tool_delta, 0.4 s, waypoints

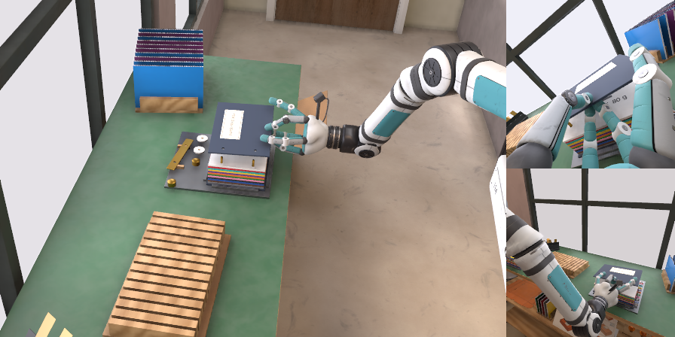R 97 951 1394, -100 -1 10, 0 100 8, 0, tips 0 -8 145, 89 -29 145, 5 6 147, -6 7 147, -53 -17 152. Base. Camera 1076, 4 61 79, 100 -6 0

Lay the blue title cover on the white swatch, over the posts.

R498511503500503496514t499522484i501500500m485480483r515484486l500500500 B500500500
